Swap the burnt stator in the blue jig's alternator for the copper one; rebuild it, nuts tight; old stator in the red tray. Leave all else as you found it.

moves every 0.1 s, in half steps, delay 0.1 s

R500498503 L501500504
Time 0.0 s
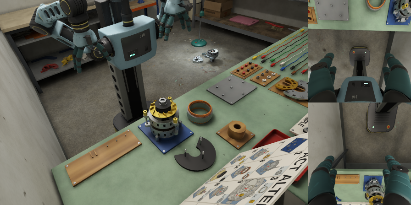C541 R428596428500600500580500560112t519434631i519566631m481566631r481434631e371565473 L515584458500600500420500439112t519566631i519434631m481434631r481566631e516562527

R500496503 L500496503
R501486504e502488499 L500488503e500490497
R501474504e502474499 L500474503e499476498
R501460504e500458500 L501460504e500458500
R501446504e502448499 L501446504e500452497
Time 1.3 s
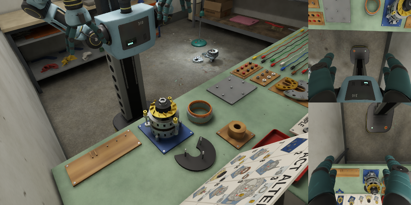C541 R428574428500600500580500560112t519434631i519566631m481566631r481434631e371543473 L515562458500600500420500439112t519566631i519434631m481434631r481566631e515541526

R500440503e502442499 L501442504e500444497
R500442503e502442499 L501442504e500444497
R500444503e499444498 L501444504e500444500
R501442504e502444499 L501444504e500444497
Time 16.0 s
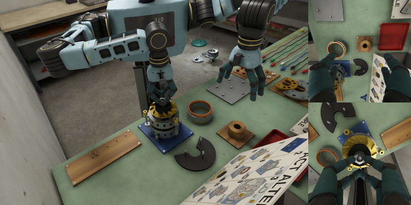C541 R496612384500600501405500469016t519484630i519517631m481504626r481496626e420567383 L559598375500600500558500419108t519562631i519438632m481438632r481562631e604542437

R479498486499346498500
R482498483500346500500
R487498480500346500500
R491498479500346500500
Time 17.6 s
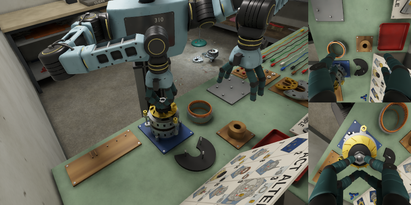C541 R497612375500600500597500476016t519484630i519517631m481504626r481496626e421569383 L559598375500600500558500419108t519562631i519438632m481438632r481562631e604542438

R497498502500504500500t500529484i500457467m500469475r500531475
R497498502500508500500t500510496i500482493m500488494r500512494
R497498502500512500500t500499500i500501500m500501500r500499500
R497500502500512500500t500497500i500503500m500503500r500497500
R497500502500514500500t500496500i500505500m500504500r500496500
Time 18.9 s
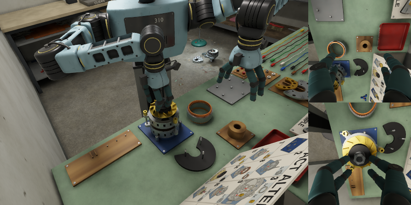C541 R493612378500600500532500405042t519471631i519529631m481528631r481472631e418568383 L559598375500600500558500419108t519562631i519438632m481438632r481562631e604542438

R499498526500654500500
R505498524500654500500
R510500523500654500500
R516500521500654500500
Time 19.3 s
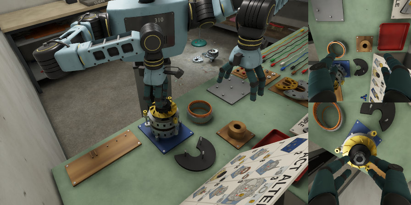C541 R494611382500600500450500413042t519471631i519529631m481528631r481471631e418567383 L559598375500600500558500419108t519562631i519438632m481438632r481562631e604542438

R518500517500654500500
R521500511500654500500
R522498506500654500500
R521498501499654498500
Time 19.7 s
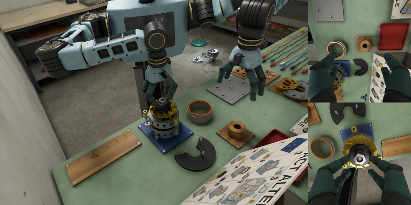C541 R497612384500600500402500480042t519471631i519529631m481529631r481471631e422566383 L559598375500600500558500419108t519562631i519438632m481438632r481562631e604542438

R520498497499656498500
R520500493500656500500
R519500488500654500500
R513500485500654500500
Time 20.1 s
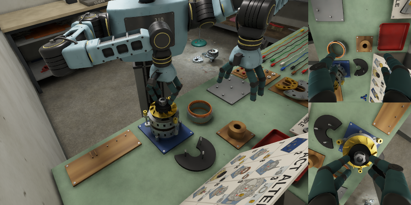C541 R500612383500600500420500560042t519471631i519529631m481529631r481471631e425565382 L559598375500600500558500419108t519562631i519438632m481438632r481562631e604542438

R510498480500654500500
R504498479500654500500
R500498477500654500500t500501500i500499500m500499500r500501500
R493500478500654500500t500510498i500486497m500486497r500514497
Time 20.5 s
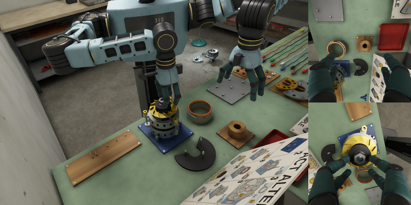C541 R502612380500600500492500600042t519471631i519529631m481529631r481471631e426564382 L559598375500600500558500419108t519562631i519438632m481438632r481562631e604542438

R490500480500648500500t500505500i500495500m500495500r500505500
R489498486498616501500t500512500i500489500m500489500r500511500
R491498492498576501500t500511501i500491501m500491501r500509501
R495498496499536498500t500513495i500481493m500481493r500519493
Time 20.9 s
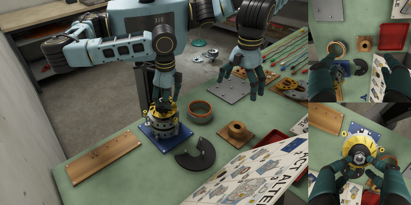C541 R501612377500600500562500578022t519481631i519519631m481519631r481481631e425563383 L559598375500600500558500419108t519562631i519438632m481438632r481562631e604542438

R498500501499508498500t500524486i500462476m500464477r500536477
R500500503499494498500t500535475i500450455m500457460r500543460
R499498506500482500500m500464466r500536466
R503496510500444500500t500536476i500450455m500463466r500537466
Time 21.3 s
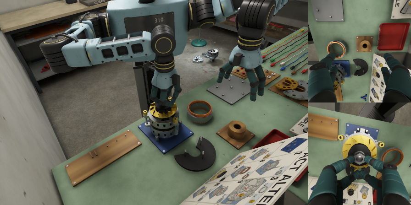C541 R501612376500600500568500574017t519484630i519517630m481505626r481495626e425563383 L559598375500600500558500419108t519562631i519438632m481438632r481562631e604542438

R505496516500400500500
R505496524500366500500
R502496526500350500500
R498496527498346501500
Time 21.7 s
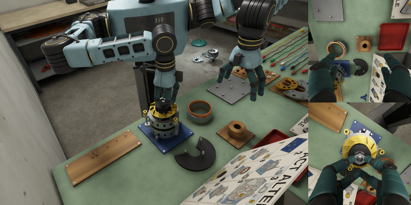C541 R502612379500600500522500598016t519484630i519516630m481504626r481496626e426564382 L559598375500600500558500419108t519562631i519438632m481438632r481562631e604542438

R492496526498344501500
R487498525498344501500
R483496521500342500500
R479496519500342500500
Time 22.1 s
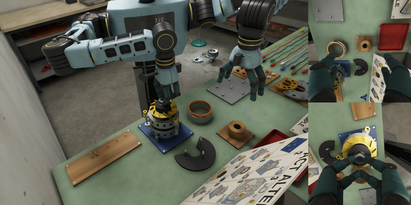C541 R501612382500600500441500581016t519484630i519517630m481504626r481496626e425565382 L559598375500600500558500419108t519562631i519438632m481438632r481562631e604542438

R477496513500342500500
R473496508499342498500
R472498503499342498500
R473498498499342498500
